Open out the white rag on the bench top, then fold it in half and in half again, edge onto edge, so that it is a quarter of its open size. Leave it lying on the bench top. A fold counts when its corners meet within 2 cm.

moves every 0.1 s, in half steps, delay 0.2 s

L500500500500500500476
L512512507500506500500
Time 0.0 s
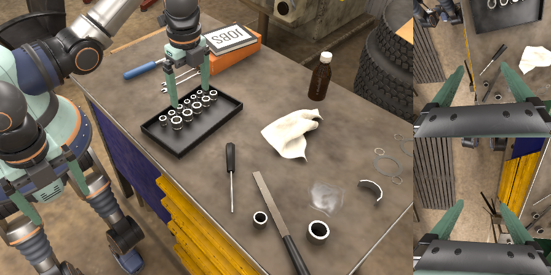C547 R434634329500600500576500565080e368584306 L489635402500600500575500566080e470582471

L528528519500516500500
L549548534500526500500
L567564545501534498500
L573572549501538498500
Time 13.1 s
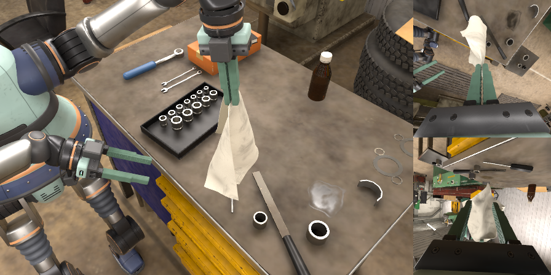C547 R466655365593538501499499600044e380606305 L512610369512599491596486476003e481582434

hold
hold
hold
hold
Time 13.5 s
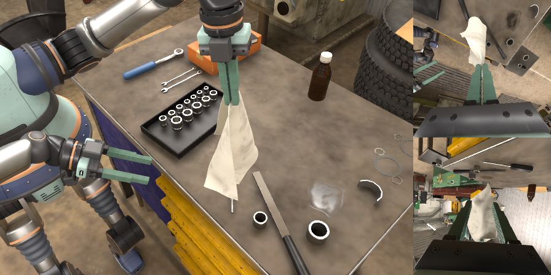C547 R466655365593538501499499600044e380606305 L512610369512599491596486476003e481582434

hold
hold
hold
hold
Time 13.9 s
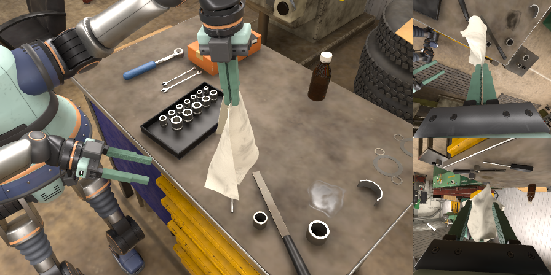C547 R466655365593538501499499600044e380606305 L512610369512599491596486476003e481582434

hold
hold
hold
R512494503500496500500 L495500490501502498500
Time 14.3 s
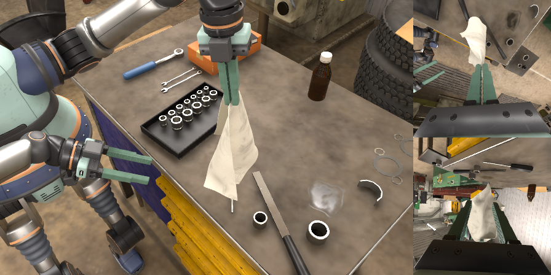C547 R466655365593538501499499600044e380606305 L512610369512599491596486476003e481582434

R528486503498490499500 L488500477501508498500
R546474504499484497500 L480500460501516498500
R564464506499480497500 L473500444502520497500
R573460507500476496500 L472502439504522498500
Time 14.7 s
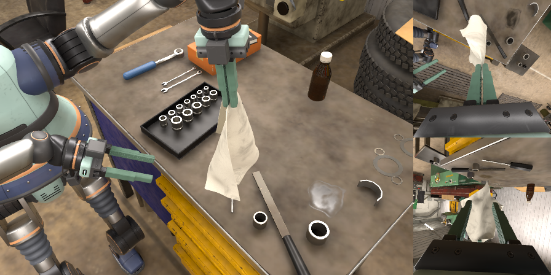C547 R469654365593538504496500600044e379605305 L511610367513599491595485473003e481581432

R570460507502476497500e509490512 L471500440502522497500
R554470504501482498500e508504507 L477500453501518498500
R533480503499488497500e506514501 L485500470501512498500
R517490503e504510500
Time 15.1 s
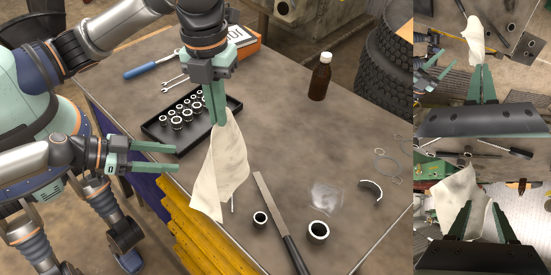C547 R484646366592536519480500598044e380602307 L505610354513599492589484458003e479580422

L498500496
hold
hold
hold
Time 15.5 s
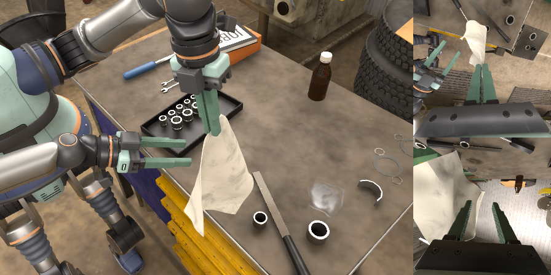C547 R488643367591535524474500597044e381603308 L503610350514599492587484453003e478579419

hold
hold
hold
hold
